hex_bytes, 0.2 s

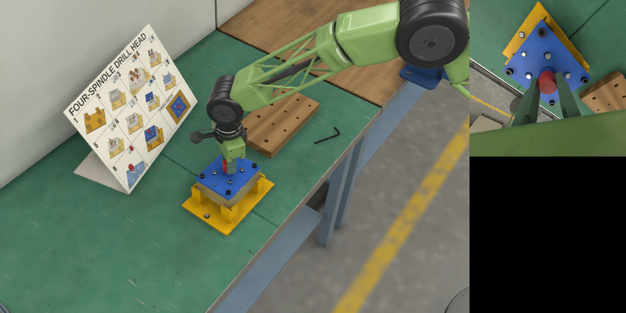R -14 1075 898, 0 100 0, -37 0 93, 29. Base. Camera 1202, 0 75 66, 100 0 0

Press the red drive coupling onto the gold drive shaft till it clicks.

8008017A6800800800D27800800800
